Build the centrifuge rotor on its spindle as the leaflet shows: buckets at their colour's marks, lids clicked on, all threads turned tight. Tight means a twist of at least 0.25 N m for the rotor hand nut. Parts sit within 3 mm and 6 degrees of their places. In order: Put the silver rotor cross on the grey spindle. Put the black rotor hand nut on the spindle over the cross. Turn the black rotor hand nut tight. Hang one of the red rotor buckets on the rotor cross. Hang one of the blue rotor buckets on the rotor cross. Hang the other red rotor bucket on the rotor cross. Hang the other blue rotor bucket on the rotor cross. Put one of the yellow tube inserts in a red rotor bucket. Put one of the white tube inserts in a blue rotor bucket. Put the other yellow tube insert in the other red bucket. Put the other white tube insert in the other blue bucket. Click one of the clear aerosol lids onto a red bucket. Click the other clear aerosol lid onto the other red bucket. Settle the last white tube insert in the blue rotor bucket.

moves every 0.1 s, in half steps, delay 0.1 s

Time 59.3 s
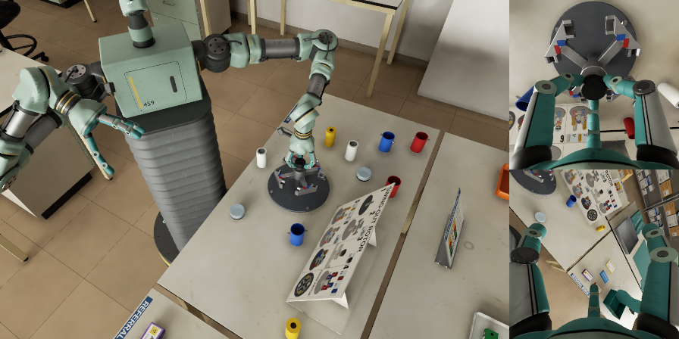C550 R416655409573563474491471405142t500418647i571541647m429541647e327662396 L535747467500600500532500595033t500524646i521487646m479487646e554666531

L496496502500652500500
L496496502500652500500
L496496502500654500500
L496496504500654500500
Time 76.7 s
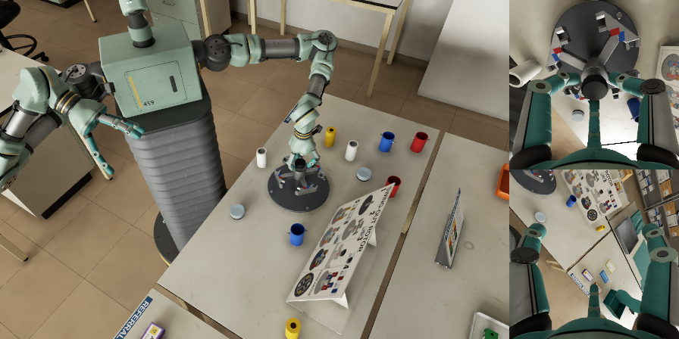C550 R416655409573563474491471405142t500418647i571541647m429541647e327662396 L535747467499600500595501470052t500534646i529482646m470483646e554667532

L498488500i500500501m500500501
L500472500
L526458499500496496500
L567452493501492490500
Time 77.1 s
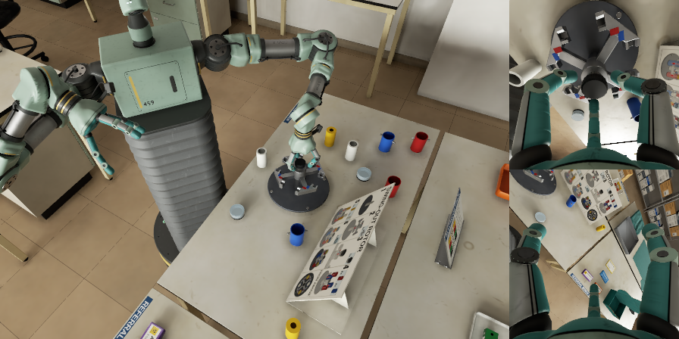C550 R416655409573563474491471405142t500418647i571541647m429541647e327662396 L535746467499600500595501470056t500536647i531482647m469482647e554667532

L610460487502486482500t500504500i504498500m496498500
L640474484505480472500
L657488481504474464500
L663496480504468458500
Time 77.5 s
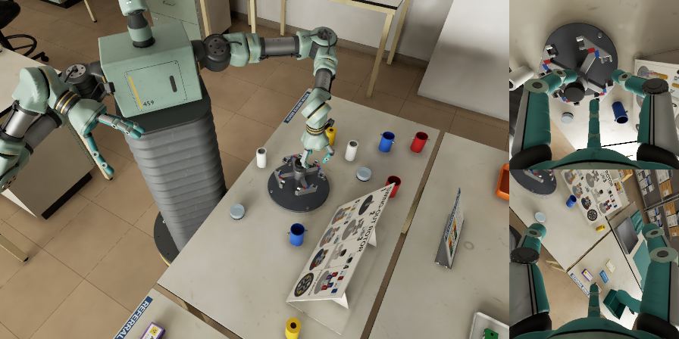C550 R416654409573563474491471405142t500418647i571541647m429541647e327662396 L550740465508600501597493476061t500539647i533481647m467481647e554665532

L663500480503466454500
L663500482499464452500
L663498482497466449500
L663498482495468449500e502528440
